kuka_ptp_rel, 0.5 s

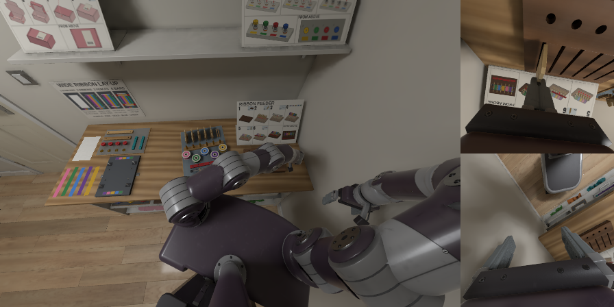R joints 31 -3 32 125 0 27 -31, 276 -320 307, 0 0 -100, 0 100 0, 94. L joints -39 81 18 38 -61 41 110, 591 -82 93, 58 26 -77, -41 91 1, 5. Torso joints 853. Base. Head 21 59. Camera 6 22 913, 48 19 -86, 36 -93 0

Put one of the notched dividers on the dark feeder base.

L: PTP_REL {A1 0.14, A2 -0.07, A3 0.13, A4 0.06, A5 -0.17, A6 -0.14, A7 0.08}
L: GRIP(0.0)
